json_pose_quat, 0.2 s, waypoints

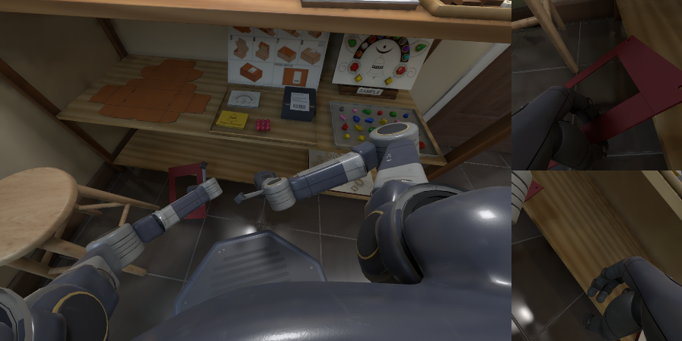R 380 -102 301, 0 0 -100, 100 1 0, 21, tips 15 28 125, 24 65 126, 6 65 125, -10 40 66, -21 39 60. L 526 159 143, 43 -17 -89, -10 -99 14, 13, tips 14 -33 123, 24 -63 125, 6 -60 123, -10 -43 56, -22 -42 51. Base. Head -13 57. Camera 100 -16 907, 52 -12 -84, -22 -97 0
{"right": {"position": [0.380, -0.102, 0.301], "rotation": [0.001, 0.705, 0.709, -0.001], "gripper": 0.021, "thumb": [0.015, 0.028, 0.125], "index": [0.024, 0.065, 0.126], "middle": [0.006, 0.065, 0.125], "ring": [-0.010, 0.040, 0.066], "little": [-0.021, 0.039, 0.060]}, "left": {"position": [0.526, 0.159, 0.143], "rotation": [0.080, 0.971, -0.032, 0.222], "gripper": 0.013, "thumb": [0.014, -0.033, 0.123], "index": [0.024, -0.063, 0.125], "middle": [0.006, -0.060, 0.123], "ring": [-0.010, -0.043, 0.056], "little": [-0.022, -0.042, 0.051]}, "base": [0.000, 0.000, 0.000], "head": [-0.227, 1.000]}

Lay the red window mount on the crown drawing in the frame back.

{"right": {"position": [0.380, -0.102, 0.302], "rotation": [0.000, 0.710, 0.705, -0.002], "thumb": [0.014, 0.028, 0.124], "index": [0.024, 0.064, 0.126], "middle": [0.006, 0.065, 0.126]}, "left": {"position": [0.501, 0.152, 0.163], "rotation": [0.078, 0.971, -0.033, 0.223], "gripper": 0.001, "thumb": [0.016, -0.041, 0.121], "index": [0.023, -0.053, 0.122], "middle": [0.006, -0.058, 0.122], "ring": [-0.011, -0.043, 0.056], "little": [-0.021, -0.041, 0.051]}, "head": [-0.225, 0.999]}
